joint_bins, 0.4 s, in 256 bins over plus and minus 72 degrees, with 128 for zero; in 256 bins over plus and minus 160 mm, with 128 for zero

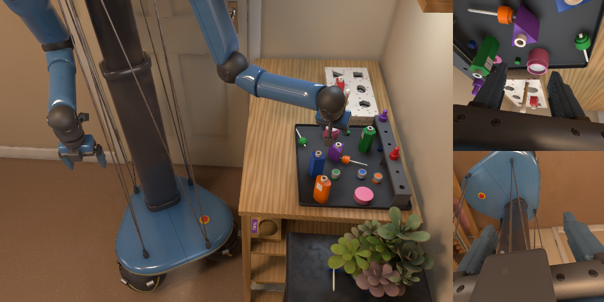R joints 8 -42 128 0 -94 12, 148 -225 920, -14 2 -99, -35 -94 3, 94. L joints 31 14 84 -30 -99 93, 395 538 964, -28 41 -87, -78 -62 -4, 57. Torso joints 830. Base. Camera 1098 -107 1821, -65 25 -72, 40 91 -5

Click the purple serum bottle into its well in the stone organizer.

128 128 128 128 128 128 255 124 133 108 128 138 133 154 128 128 128 128
